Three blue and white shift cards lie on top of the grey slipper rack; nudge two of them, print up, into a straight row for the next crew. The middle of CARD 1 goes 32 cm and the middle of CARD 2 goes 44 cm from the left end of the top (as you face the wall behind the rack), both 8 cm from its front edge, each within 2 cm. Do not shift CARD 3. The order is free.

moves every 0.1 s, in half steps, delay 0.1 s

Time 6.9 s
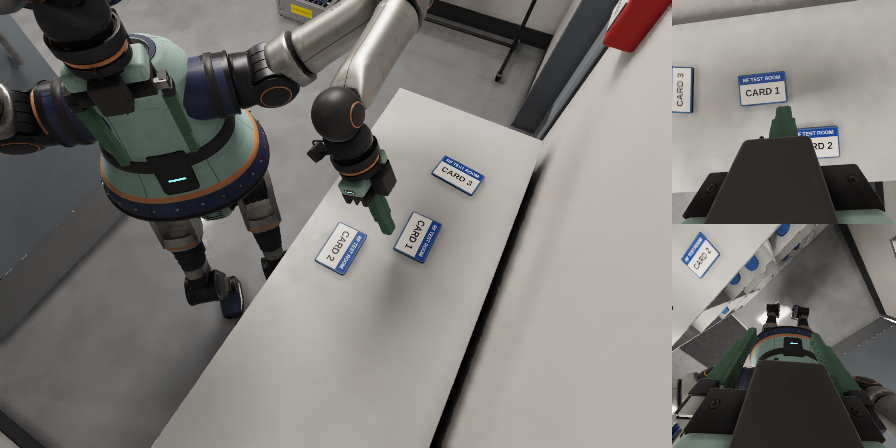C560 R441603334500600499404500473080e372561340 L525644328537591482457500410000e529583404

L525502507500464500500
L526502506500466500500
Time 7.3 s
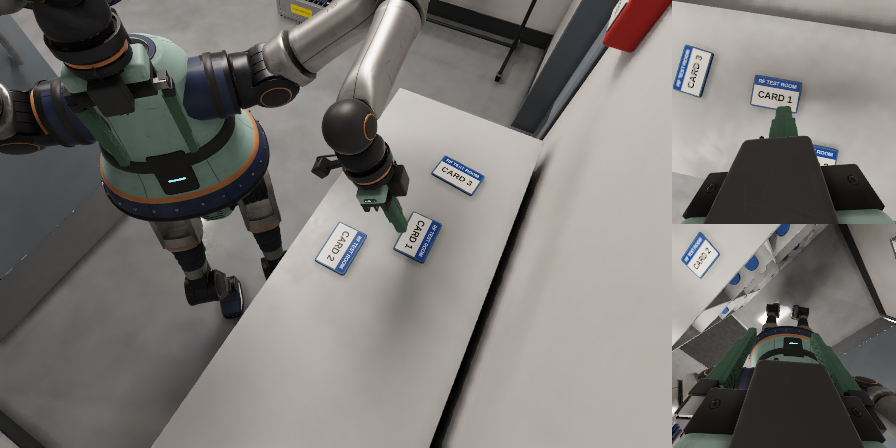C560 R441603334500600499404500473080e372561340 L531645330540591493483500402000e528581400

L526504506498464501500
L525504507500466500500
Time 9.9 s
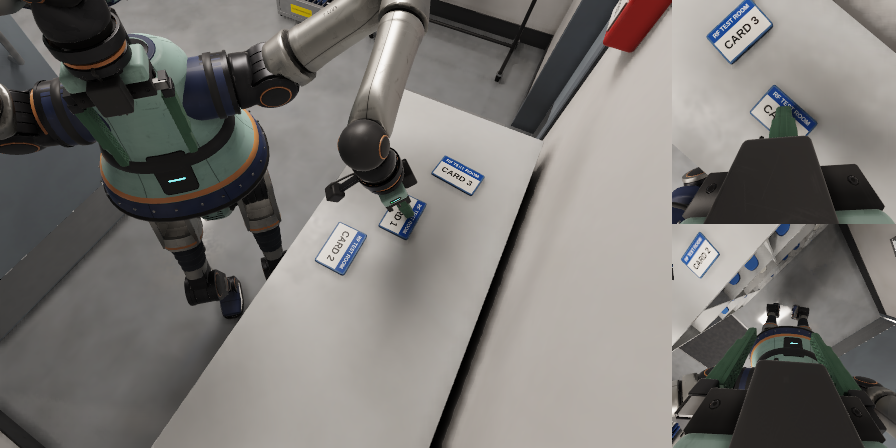C560 R441603334500600500404500473080e372561340 L532654345541591511529498404000e528582404

L442512537503498503500
L444512527
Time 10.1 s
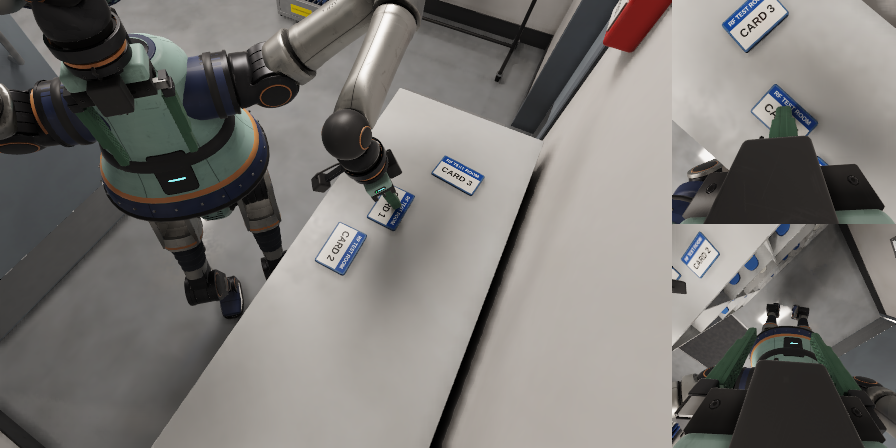C560 R441603334500600499404500473080e372561340 L526654349541591511529499404000e527581406

L455512521
L467512514
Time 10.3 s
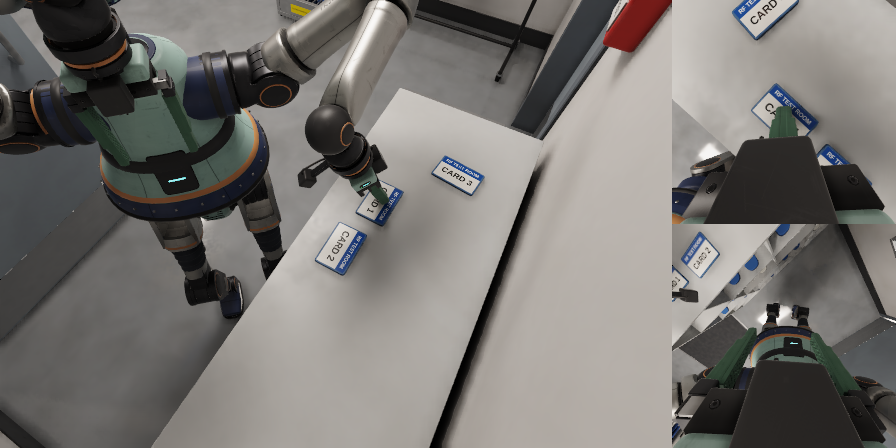C560 R441603334500600499404500473080e372561340 L521654351541590512530499405000e526579405

L482512508502498504500
hold
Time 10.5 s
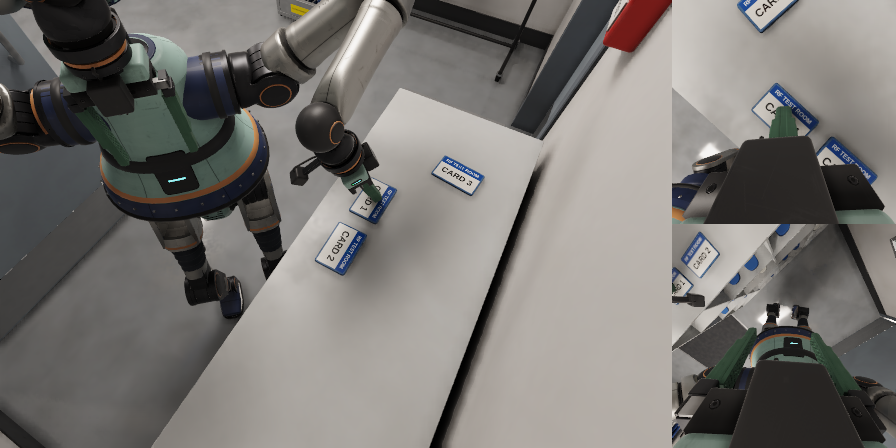C560 R441603334500600499404500473080e372561340 L520654352542590512530499405000e525578405

hold
hold
L498486501
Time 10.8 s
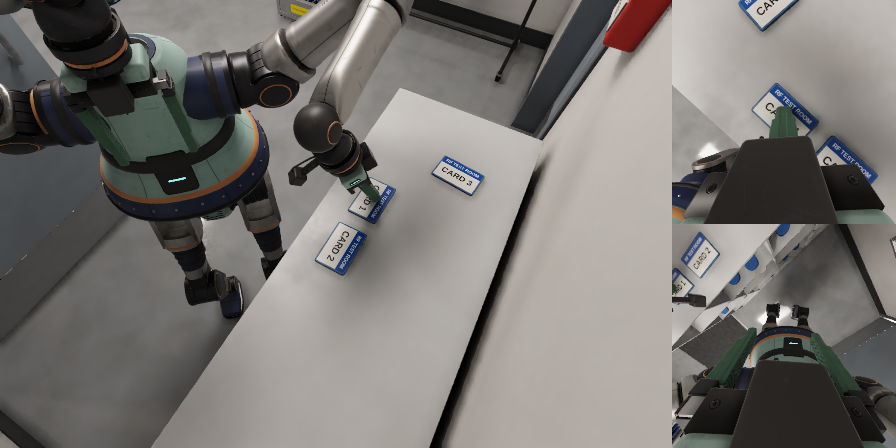C560 R441603334500600499404500473080e372561340 L520654352542590512530499405000e525578405

L495470504502500504540
L494458507501500502540
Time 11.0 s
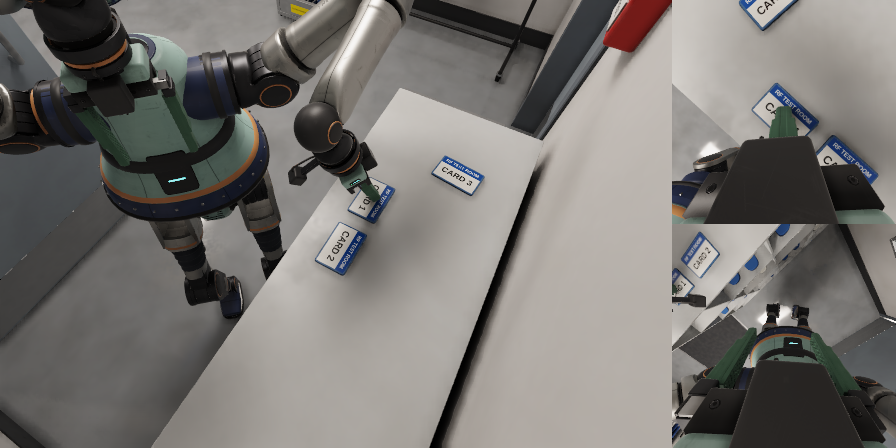C560 R441603334500600499404500473080e372561340 L520652352540591513530500405000e525578406

L487454512500500500540
L478440520500500500540
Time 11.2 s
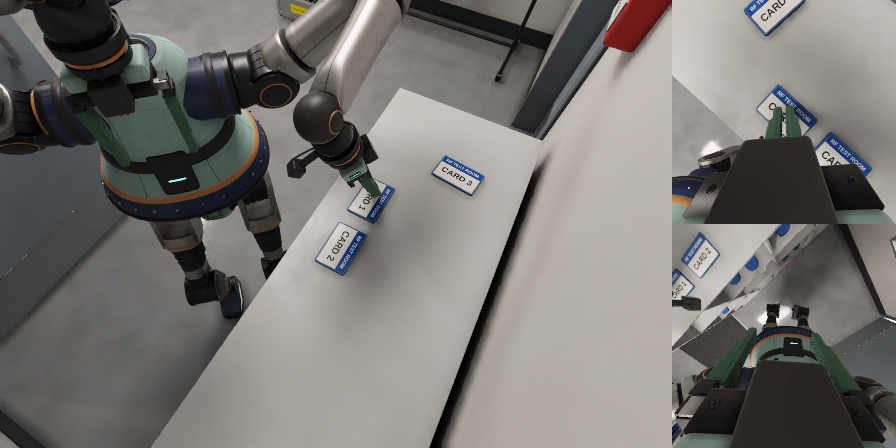C560 R441603334500600499404500473080e372561340 L519648353540591513530500405014e524577408

L468428533500500500540
L460426540500500500540
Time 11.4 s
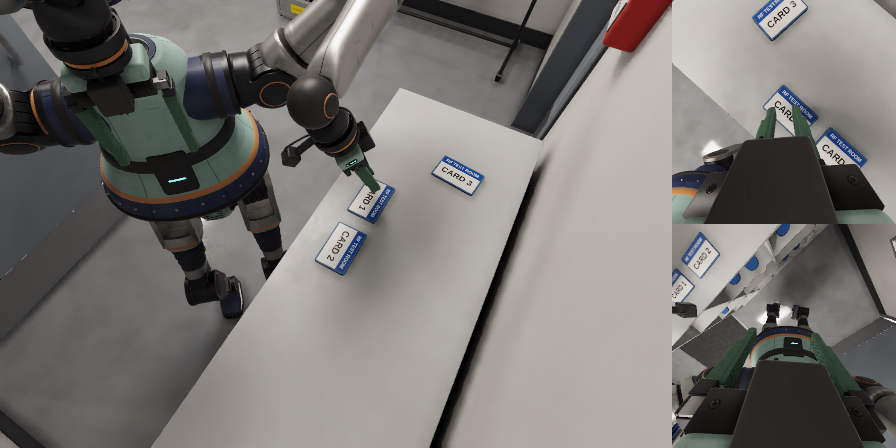C560 R441603334500600500404500473080e372561340 L516641355540591512530500405032e522575412

L457434544501500502540
L463446537501500502535
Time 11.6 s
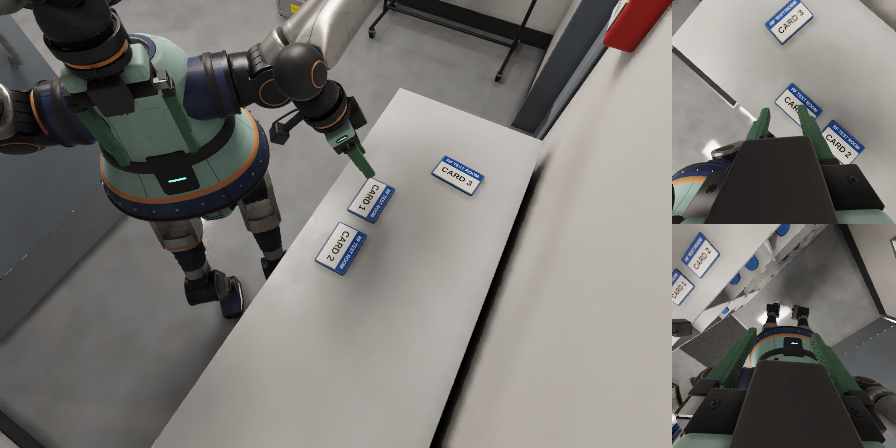C560 R441603334500600499404500473080e372561340 L512633360540591512530499405050e519574417

L475462528
L486480514
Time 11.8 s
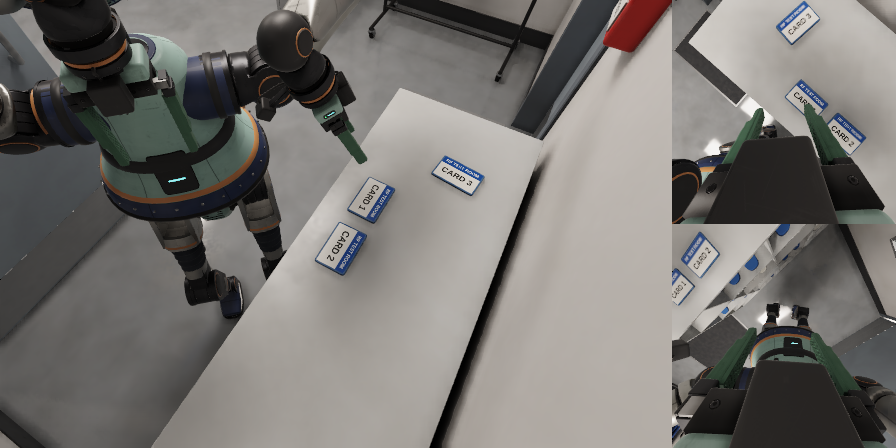C560 R441603334500600499404500473080e372561340 L508628364540591512529499404068e518573420

L495494504
hold
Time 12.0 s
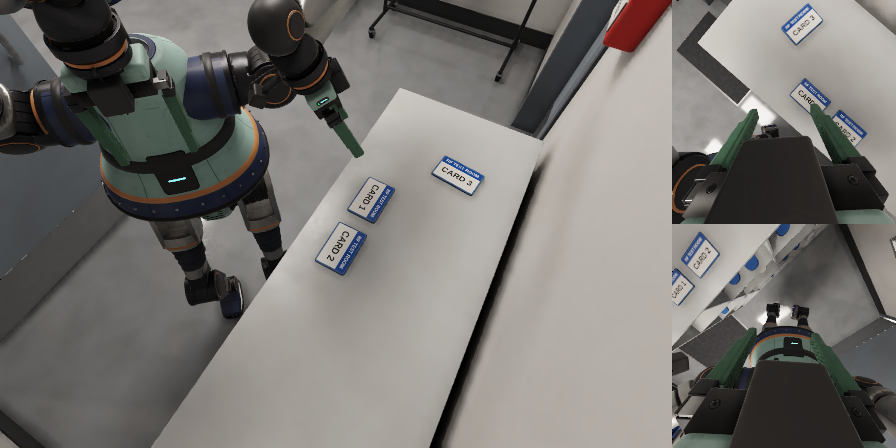C560 R441603334500600499404500473080e372561340 L507626365540591512530500404080e517573420

hold
hold
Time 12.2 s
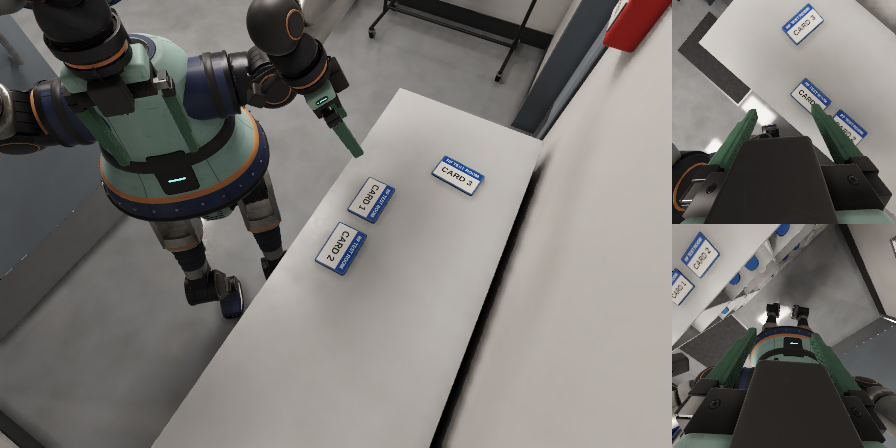C560 R441603334500600499404500473080e372561340 L507626365540591512530500404080e517572420

hold
hold
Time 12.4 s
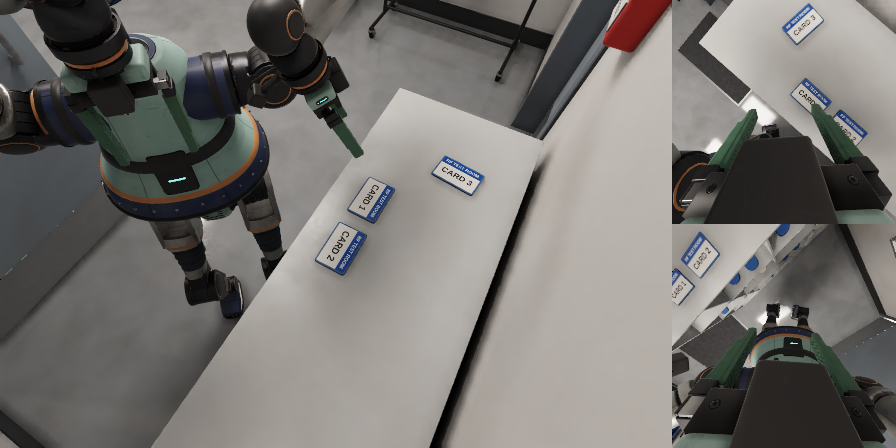C560 R441603334500600499404500473080e372561340 L507626365540591512530500405080e517572420

hold
hold
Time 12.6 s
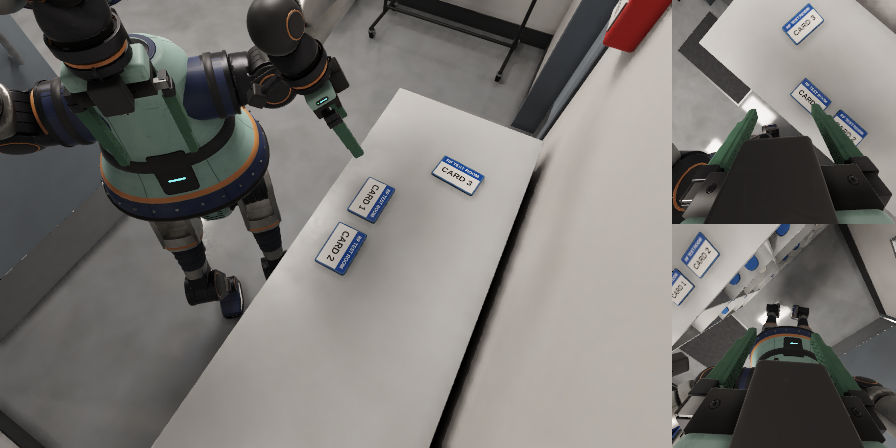C560 R441603334500600499404500473080e372561340 L507626365540591512530500405080e517572420

hold
hold
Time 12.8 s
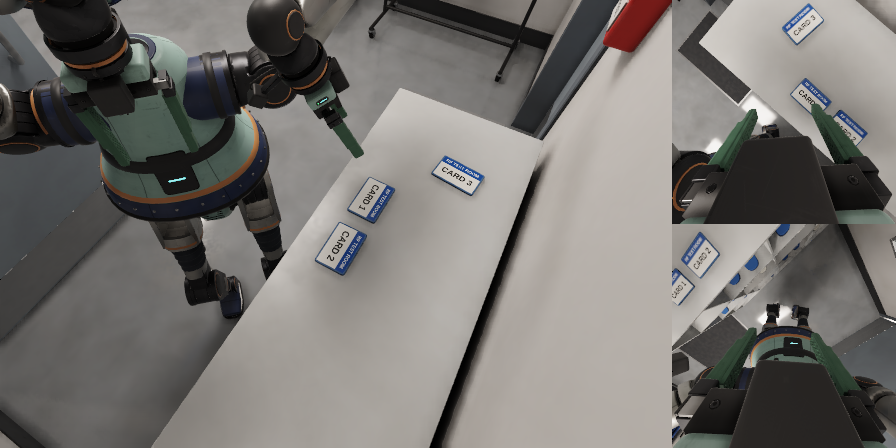C560 R441603334500600499404500473080e372561340 L507626365540591512530500405080e517572420

done
